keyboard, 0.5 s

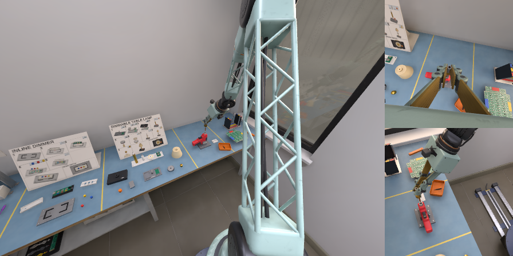R 119 596 907, -30 81 49, 86 0 52, 11. Camera 866, 0 59 81, 100 0 0

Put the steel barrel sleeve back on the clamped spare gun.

> f35 x11
